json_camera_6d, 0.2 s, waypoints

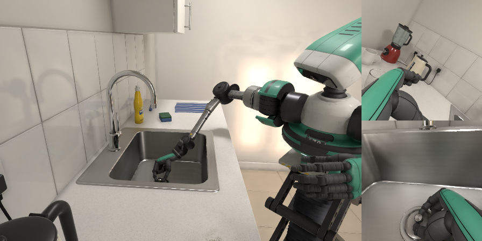R -99 279 1083, -16 94 -30, -97 -10 21, 10, tips 16 30 124, 16 65 125, 7 45 63, -10 43 56, -22 41 51. L 267 98 498, -80 4 60, 59 -7 80, 96, tips 15 12 123, 21 -106 124, 4 -106 125, -13 -107 122, -28 -104 102. Camera 654, 1 -94 -34
{"right": {"position": [-0.099, 0.279, 1.083], "rotation": [-0.167, -0.322, -0.932, -0.973, -0.097, 0.207], "gripper": 0.010, "thumb": [0.016, 0.030, 0.124], "index": [0.016, 0.065, 0.125], "middle": [0.007, 0.045, 0.063], "ring": [-0.010, 0.043, 0.056], "little": [-0.022, 0.041, 0.051]}, "left": {"position": [0.267, 0.098, 0.498], "rotation": [-0.073, -0.997, -0.032, 0.593, -0.069, 0.802], "gripper": 0.096, "thumb": [0.015, 0.012, 0.123], "index": [0.021, -0.106, 0.124], "middle": [0.004, -0.106, 0.125], "ring": [-0.013, -0.107, 0.122], "little": [-0.028, -0.104, 0.102]}}

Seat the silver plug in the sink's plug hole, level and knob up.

{"right": {"position": [-0.098, 0.260, 1.076], "rotation": [-0.164, -0.318, -0.934, -0.976, -0.087, 0.201], "gripper": 0.032, "thumb": [0.015, 0.009, 0.124], "index": [0.016, 0.079, 0.126], "middle": [0.007, 0.043, 0.070], "ring": [-0.010, 0.041, 0.062], "little": [-0.021, 0.039, 0.056]}, "left": {"position": [0.267, 0.097, 0.498], "rotation": [-0.073, -0.997, -0.032, 0.593, -0.069, 0.802], "gripper": 0.096, "thumb": [0.015, 0.012, 0.123], "index": [0.021, -0.106, 0.124], "middle": [0.004, -0.106, 0.125], "ring": [-0.013, -0.107, 0.122], "little": [-0.028, -0.104, 0.102]}}
